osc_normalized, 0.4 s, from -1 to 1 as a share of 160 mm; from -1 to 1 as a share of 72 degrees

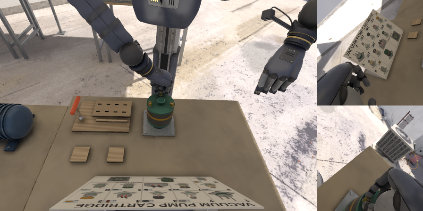R 359 64 997, -2 3 -100, -40 91 3, 1, tips 14 35 124, 16 58 126, 6 44 70, -10 40 62, -21 39 56. L 418 370 1150, 1 -1 -100, -91 42 -1, 15, tips 17 -26 106, 17 -68 108, 7 -44 74, -10 -40 66, -21 -39 59. Base. Camera 865 143 1490, -65 -11 -75, -23 97 6

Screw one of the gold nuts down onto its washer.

[0.007, 0.017, 0.001, 0.005, 0.000, -0.632, 1.00, 0.000, 0.000, 0.000, 0.000, 0.000, 0.000, 0.000, 0.001, -0.020, 0.001, 0.002, -0.019, -0.003, 0.002, -0.013, 0.000, 0.000, 0.000, 0.000, 0.000, 0.000, 0.68, 0.000, 0.000, 0.000, 0.000, 0.000, 0.000, 0.000, 0.000, 0.000, 0.000, 0.000, 0.000, 0.000, 0.000, 0.000, 0.000, 0.000, 0.000]
